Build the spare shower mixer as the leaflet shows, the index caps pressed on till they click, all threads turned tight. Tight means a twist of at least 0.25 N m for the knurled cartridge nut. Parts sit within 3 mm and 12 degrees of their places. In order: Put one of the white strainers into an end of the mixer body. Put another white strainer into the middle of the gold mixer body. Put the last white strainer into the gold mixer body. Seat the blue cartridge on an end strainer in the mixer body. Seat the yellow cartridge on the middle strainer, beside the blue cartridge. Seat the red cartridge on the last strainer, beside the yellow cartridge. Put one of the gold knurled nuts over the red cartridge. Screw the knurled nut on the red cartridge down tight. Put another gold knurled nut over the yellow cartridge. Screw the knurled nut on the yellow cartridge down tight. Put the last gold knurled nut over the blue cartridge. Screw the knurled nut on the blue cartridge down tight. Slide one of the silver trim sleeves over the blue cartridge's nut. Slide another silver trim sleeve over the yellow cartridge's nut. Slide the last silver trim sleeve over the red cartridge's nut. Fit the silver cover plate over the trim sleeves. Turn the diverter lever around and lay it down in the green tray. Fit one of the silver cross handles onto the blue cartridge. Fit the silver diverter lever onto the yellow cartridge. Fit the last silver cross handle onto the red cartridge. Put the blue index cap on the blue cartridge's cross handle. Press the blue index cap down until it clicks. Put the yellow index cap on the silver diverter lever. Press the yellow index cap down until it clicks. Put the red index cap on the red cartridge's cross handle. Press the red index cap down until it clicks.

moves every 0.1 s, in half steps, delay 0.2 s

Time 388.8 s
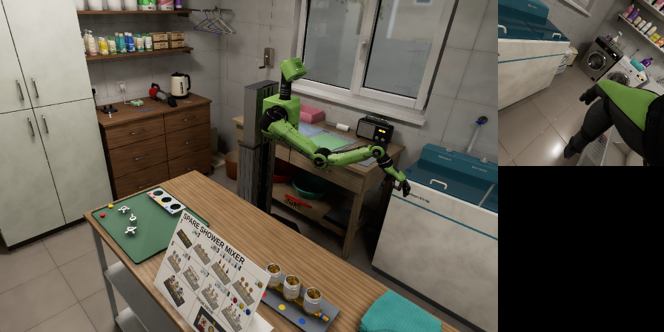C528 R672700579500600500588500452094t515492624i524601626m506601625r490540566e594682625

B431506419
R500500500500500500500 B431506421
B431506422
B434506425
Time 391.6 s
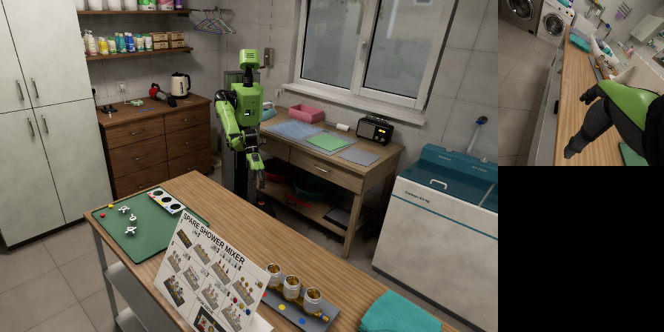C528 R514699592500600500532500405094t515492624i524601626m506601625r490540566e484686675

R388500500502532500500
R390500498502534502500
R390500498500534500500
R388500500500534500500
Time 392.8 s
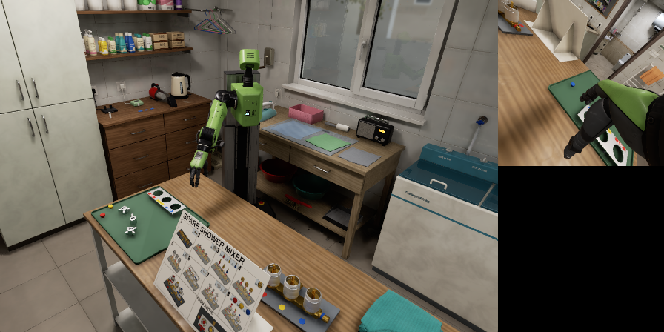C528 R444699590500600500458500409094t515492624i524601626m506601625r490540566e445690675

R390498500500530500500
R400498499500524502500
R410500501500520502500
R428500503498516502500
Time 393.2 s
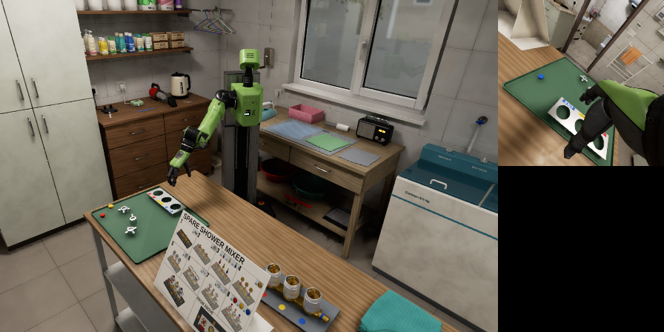C528 R421699590501600501437501422094t515492624i524601626m506601625r490540566e434684675

R446500503498512502500
R472500502
hold
R502500500500500500500
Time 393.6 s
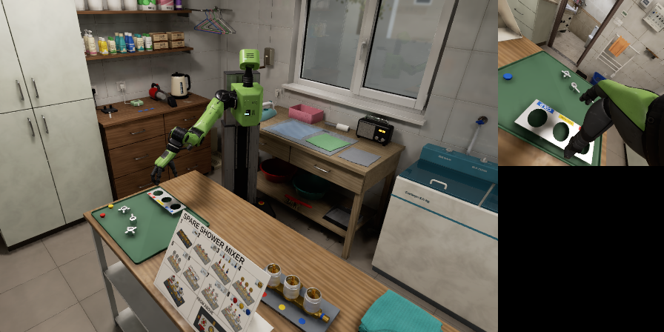C528 R405700590500600500428500430094t515492624i524601626m506601625r490540566e428680675

hold
hold
R500518496
R498536492500498500500
R498558494500500500500
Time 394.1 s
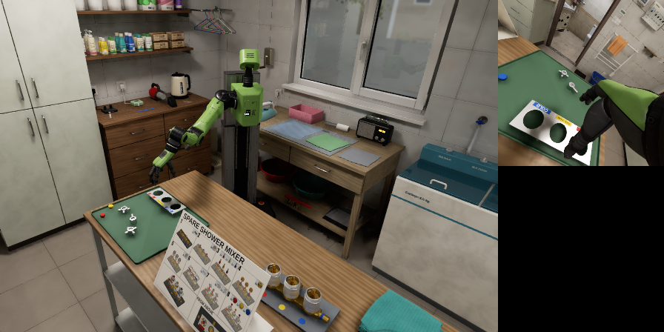C528 R403700590500600500428500431094t515492624i524601626m506601625r490540566e427679675

R500572498500502500500
R502580500
R500580500
R500568500
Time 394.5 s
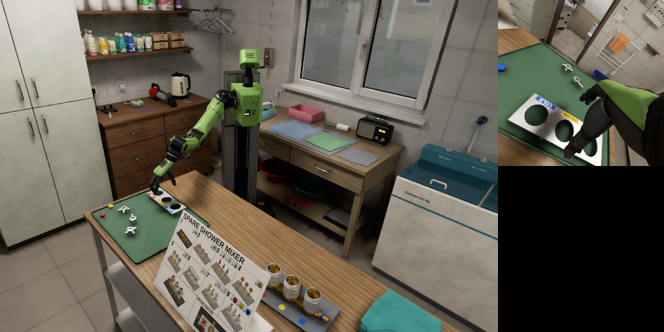C528 R403713589500600500427500431094t515492624i524601626m506601625r490540566e428683677

R500554500500498500500
R502534500
R502518500
R500508500
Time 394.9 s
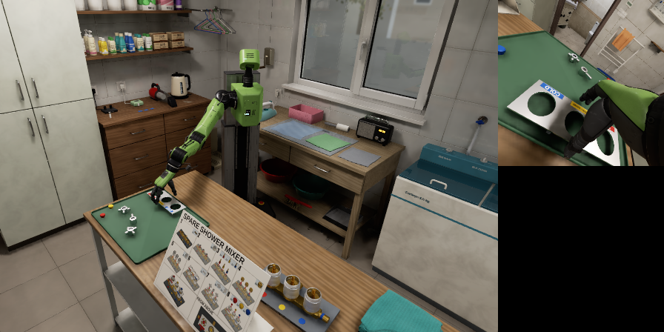C528 R403727589500600501428501431094t515492624i524601626m506601625r490540566e429688679

R500504500
hold
hold
hold
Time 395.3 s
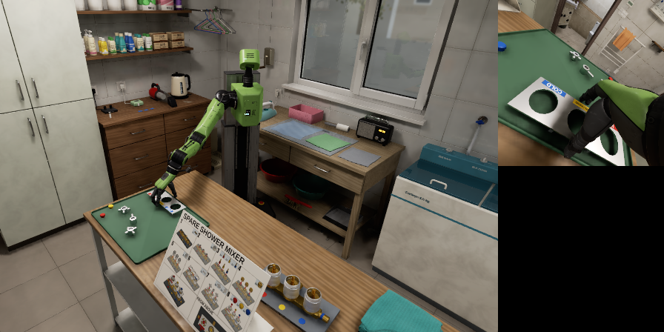C528 R403729589500600500428500431094t515492624i524601626m506601625r490540566e429689679

Rt500504500i500498499m500495500
hold
Rt500504500i500498499m500495500
Rt500504500i500496500m500495500
Rt500504500i500494500m500495500
Rt500504500i500494500m500495500
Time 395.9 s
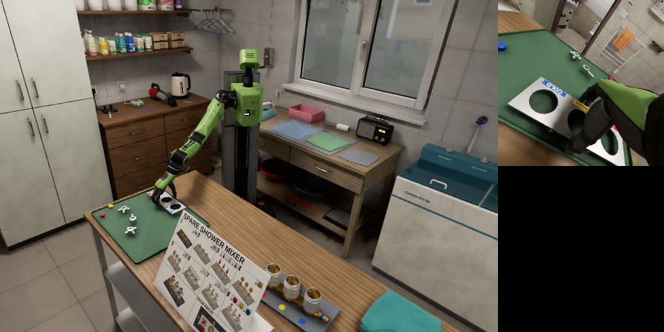C528 R403729589500600500428500431086t515496625i524598625m506597625r490540566e429689679

Rt500504500i500495500m500495500
Rt500499500i500494500m500501500
Rt500507501i500497501m500497500
Rt501520501i499492501m500491500r500500498
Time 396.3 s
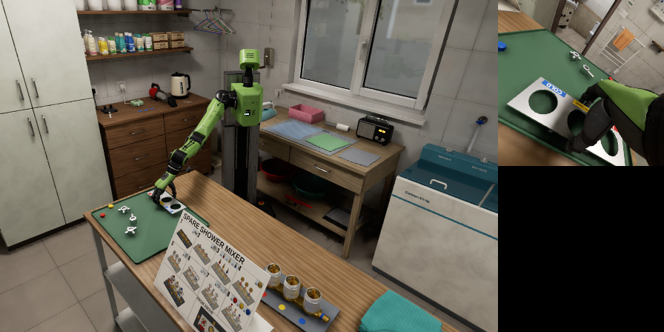C528 R403729589500600500428500431078t515500624i524592625m506592625r490540566e429689679

Rt502534498i499487500m500485498r500500497
Rt502534497i499484500m500484498
R500492500i499483500r500500497
R500478502t501532497r500500497
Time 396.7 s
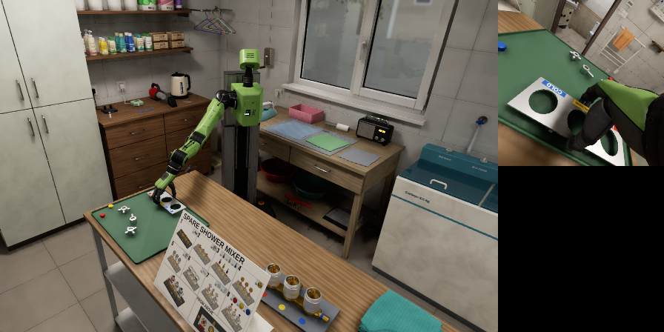C528 R403729589500600500428500431075t515502625i524591626m506592625r490540564e429689679

R500460500
R500444500500502500500r500500497
R502424500
R502408502500498500500
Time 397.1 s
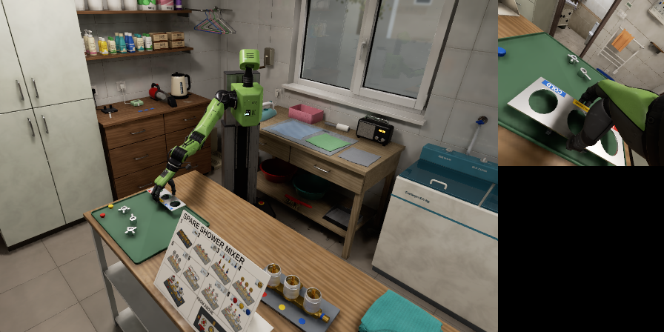C528 R403723589500600500428500431074t515502625i524591626m507591625r490540560e429688679

R488406508500502500500r500501498
R466420518500510500500
R442444531500520500500
R425474541500528500500r500501499
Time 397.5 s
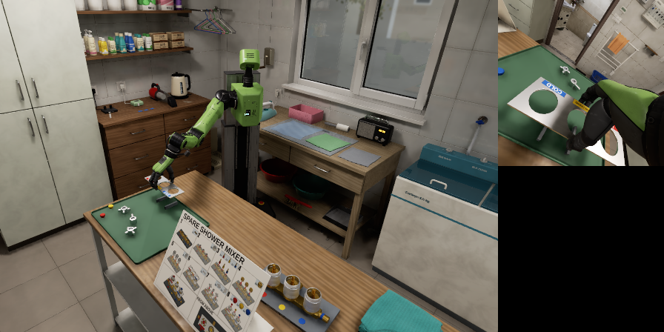C528 R401704590500600500426500432074t515502625i524591626m507591625r490541558e427682676

R417494543500532500500
R423500541500530500500
R435500537500526500500r500501499
R448498531500520500500
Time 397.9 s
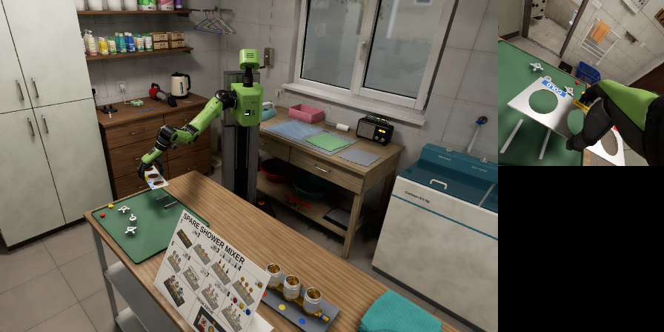C528 R385699597500600500414500449074t515502625i524591626m507591625r490542557e420678678

R466498520500512500500
R486500510
R498500504500502502500
hold
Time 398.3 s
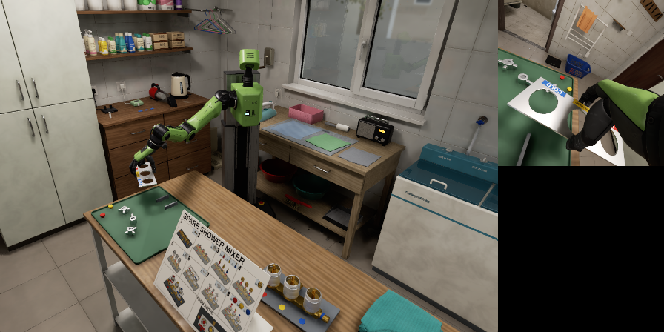C528 R375699603500600500408500460074t515502625i524591626m507591625r490543556e415676681

hold
R500498500 B500500505
B500500518
B500500532
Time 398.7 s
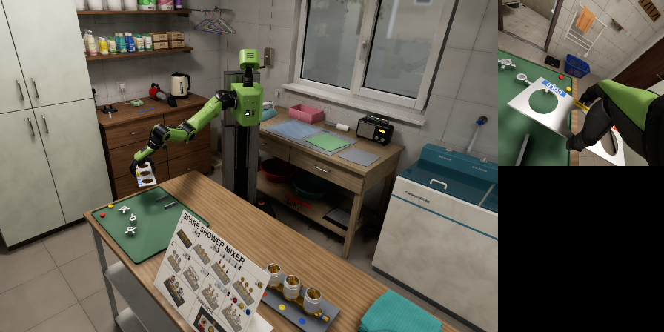C528 R376699603500600500408500461074t515502625i524591626m507591625r490543556e414676681

R506498498 B500500536
B500500527
R500498502500500500500 B501500511
B506500503
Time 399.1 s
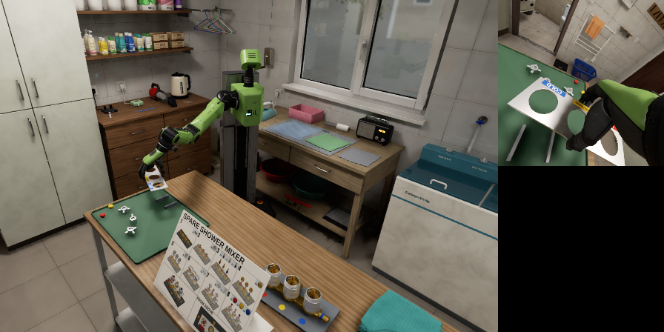C528 R392699592500600500412500453074t515502625i524591626m507591625r490543556e422676675

R496500502 B514500503
B522500507
B530500511
B537500514
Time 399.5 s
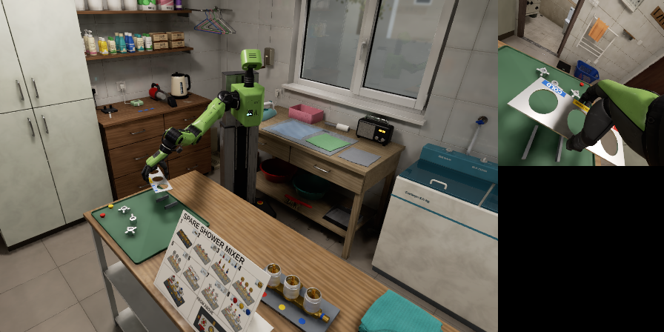C528 R396699588500600500413500451074t515502625i524591626m507591625r490543556e426676671

B543501516
B549501519
B555501521
R504500498 B560501523
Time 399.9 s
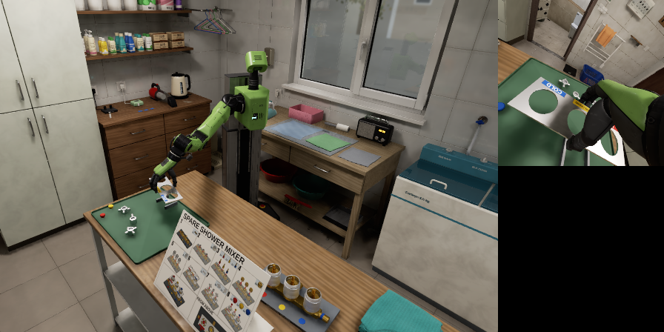C528 R412699567500600500415500447074t515502625i524591626m507591625r490543556e436676653

B564501526
B567502528
B570502530
B570502529
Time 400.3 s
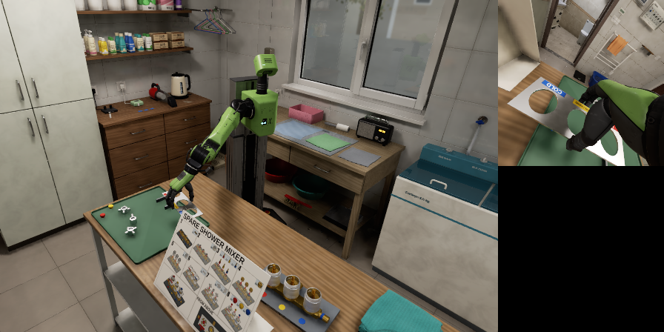C528 R438699537500600500419500441074t515502625i524591626m507591625r490543556e455676626

B572502528
B572502529
B571502528
R502498500 B568502528
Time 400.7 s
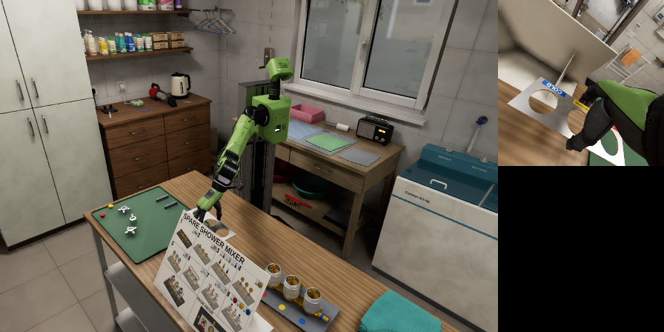C528 R472700505500600500425500434074t515502625i524591626m507591625r490543556e481676595

B565502526
B562502525
B558501523
B553501520
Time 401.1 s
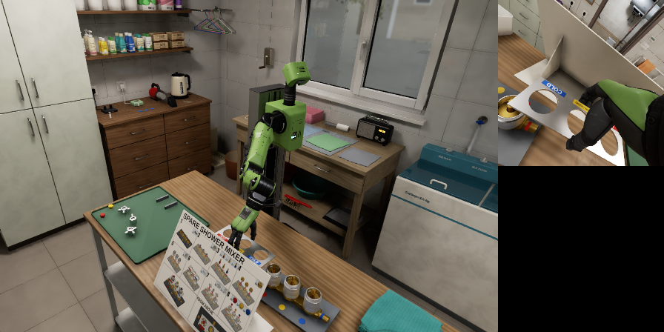C528 R507700477500600500431500428074t515502625i524591626m507591625r490543556e508676567

B546501518
R496496504 B540501517
B533501513
B526500510
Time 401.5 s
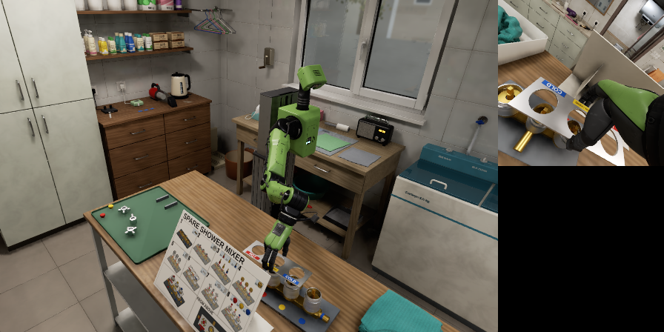C528 R534700457500600500435500424074t515502625i524591626m507591625r490543556e531676547

B518500506
B510500505
hold
hold
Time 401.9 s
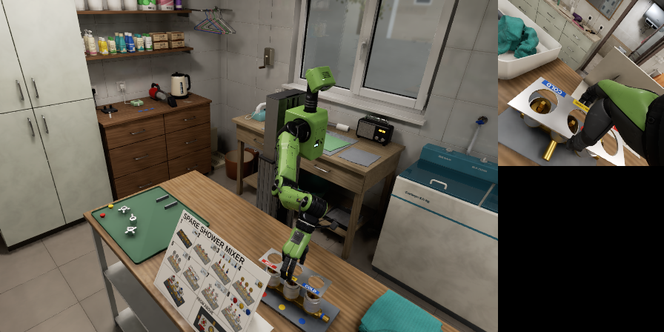C528 R546700449500600500437500422074t515502625i524591626m507591625r490543556e542676537

hold
hold
hold
hold
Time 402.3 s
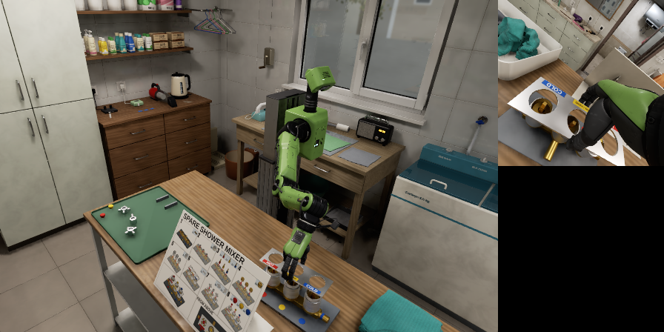C528 R546699449500600500438500422074t515502625i524591626m507591625r490543556e544676537

hold
hold
hold
R492510498500502500500
R486522494498504500500
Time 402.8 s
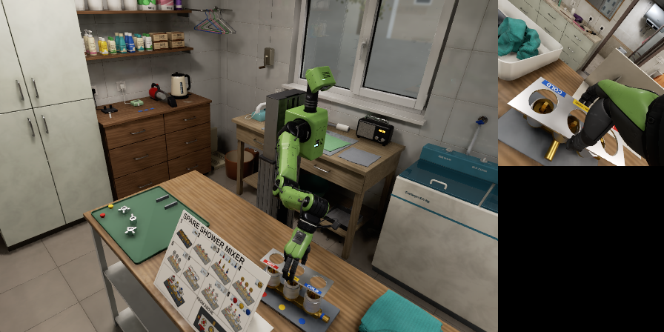C528 R547699449500600500438500422074t515502625i524591626m507591625r490543556e544676537

R488532496
R496534500498502502500
R500526500
R500514500500502500500
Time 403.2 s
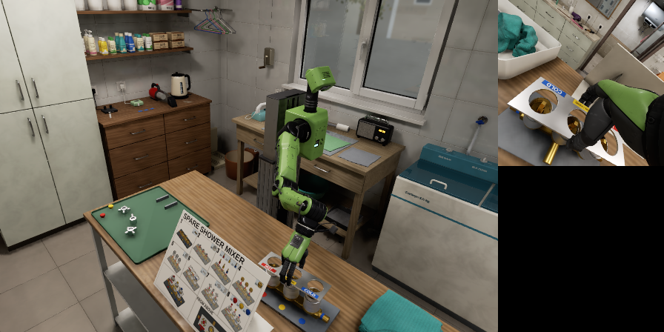C528 R545704448499600499436499423074t515502625i524591626m507591625r490543556e543677537

R500506502
R502502502
hold
hold
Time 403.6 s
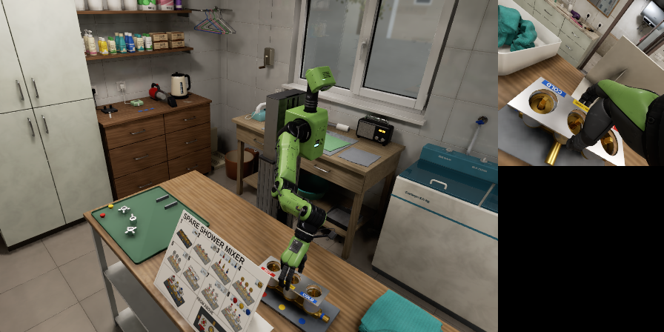C528 R545708448499600499435499424074t515502625i524591626m507591625r490543556e543679538

R500498500
R500500500
R500502500
R500506500
R500508502
R500510502
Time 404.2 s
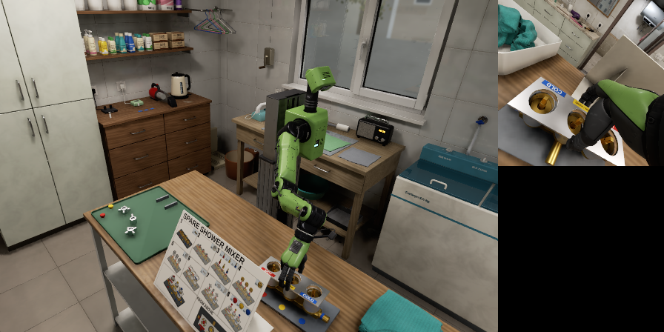C528 R545708448499600499435499424074t515502625i524591626m507591625r490543556e543679538

R500510500
R500508500
R502508502
R502508502
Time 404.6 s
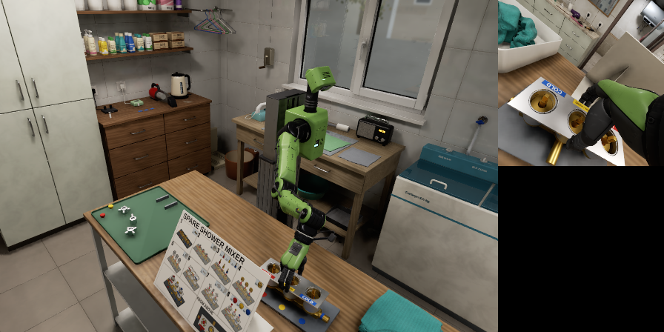C528 R545711448499600499435499424074t515502625i524591626m507591625r490543556e543680538

R500508500
hold
hold
hold
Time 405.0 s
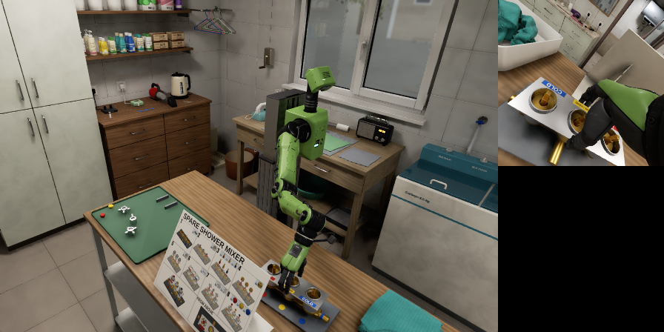C528 R545713448499600499435499424074t515502625i524591626m507591625r490543556e543680539

Rt501524499i499488500m499488499
Rt500508500i500496500m500496500
Rt500499500i500501500m500501500
Rt500498500i500502500m500502500
R502498502t500497500i500503500m500503500
R502494502t500497500i500504500m500504500
R500482500t500494500i500506500m500507500r500498504
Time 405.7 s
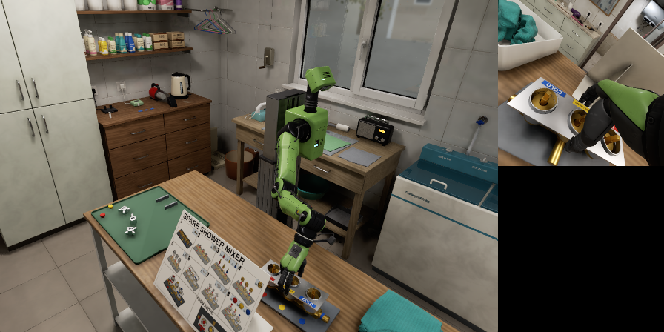C528 R545713448499600499435499424079t515499624i524593625m506593625r490543556e543680539

R498468500t500504500i500496500m500496500r500497510
R500450500500498500500t500512500i500488500m500488500
R498438502502498500500t500511500i500489500m500489500
R488434510502504498500t500510500i500489500m500488500
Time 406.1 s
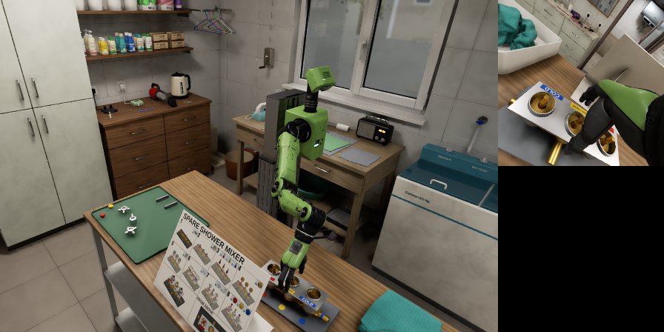C528 R545708448499600499435499424082t515498625i524594626m506595626r490540562e543679538

R478442520502512498500t500510500i500489500m500488500
R470464528500520500500t500510500i500490500
R466486530500526500500t500508500i500495500
R478500520500518500500t500502499i499497499m500497499
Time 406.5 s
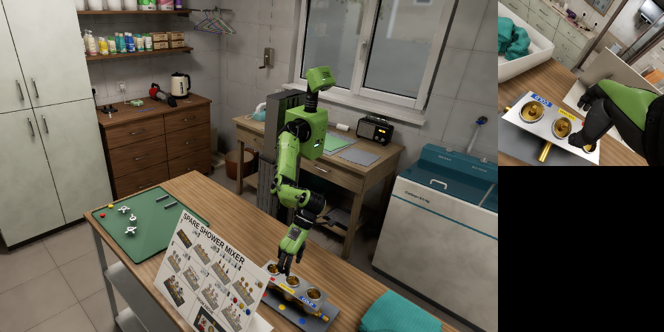C528 R542695451500600500431500427052t515512625i524579626m506579626r490540566e542674536

Rt501511498i499493499m500493498r500501498
Rt500501500i500498500m500499500r500500501
Rt500508499i500496500m500497499r500500499
Rt499496501i500504501m500504501r500500501 B499500499
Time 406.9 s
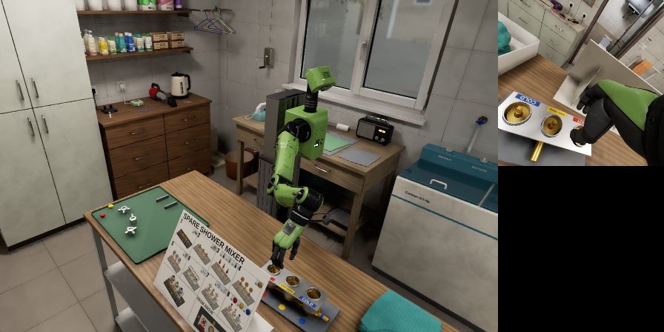C528 R538695454500600500424500435037t515521624i523572625m506572624r490541565e538675537

Ri500503500 B492500492
Rr500500501 B478500478
R494496504t500498500 B463501464
B451502452
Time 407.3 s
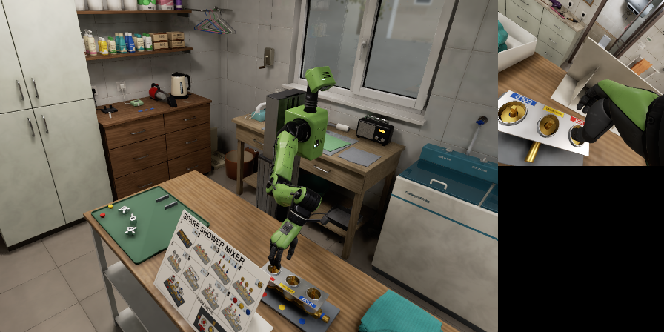C528 R534695456499600500423500436041t515519624i523575625m507575625r490540566e536675538

R490494506 B444503445
R498496502 B443503444
R502498500500500500500 B446503449
B454502456
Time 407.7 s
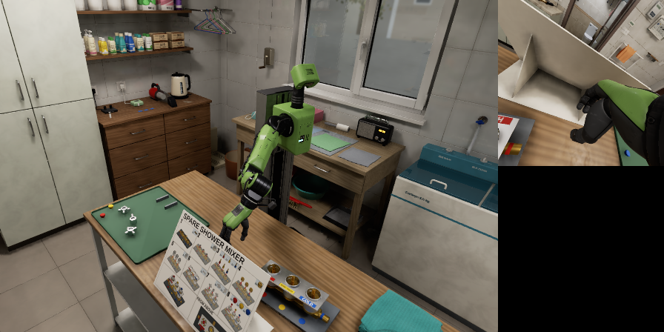C528 R489695481500600500414500448042t515518624i523575625m506575625r490540566e508675559

R504500500 B466501468
B481501483
R508504494 B496500490
R510504494 B509500481
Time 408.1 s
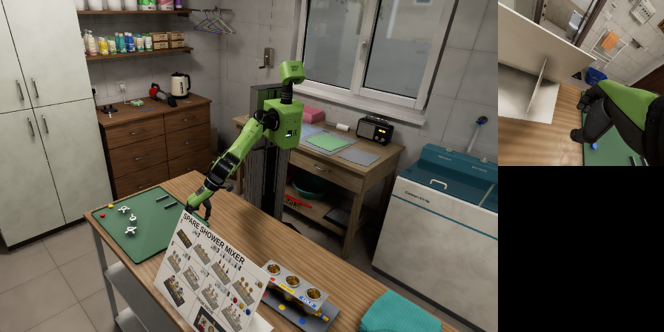C528 R456694507500600500409500459042t515518624i523575625m506576625r490540566e482675584

R504504496 B518500462
B524499447
R492500502 B526499440
B524499444
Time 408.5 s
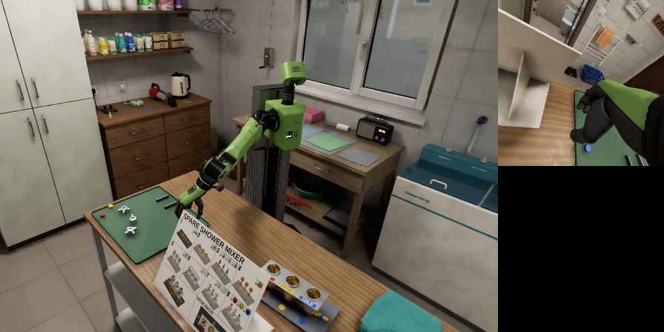C528 R446695509500600500406500465043t515518624i523575625m506576625r490540566e477675586

B518499456
B511500474
R504498502 B505500488
B505500485
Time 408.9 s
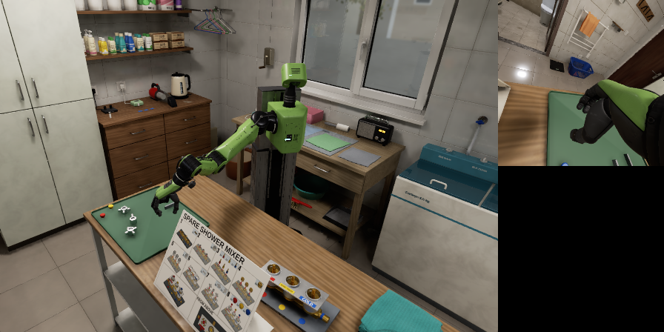C528 R423695518500600500402500480043t515518624i523575625m506576625r490540566e464675590

B509500469
R498500500 B514499452
R496500500 B518499440
R496500500 B520499435
